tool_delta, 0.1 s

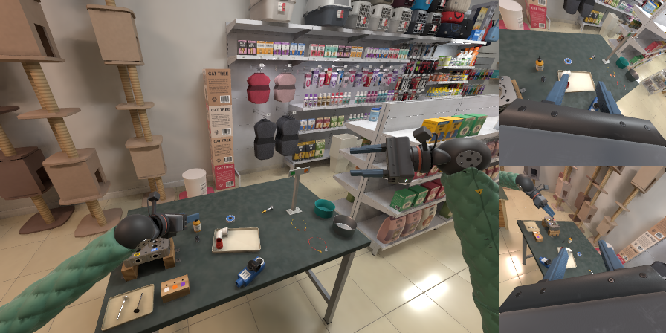R 295 226 490, -86 26 44, 18 -65 74, 58. L -217 463 539, 37 45 81, 93 -21 -31, 52. Camera 801, 0 44 90, 100 0 0

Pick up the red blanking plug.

R497492509507499485500 L471492541504494503500
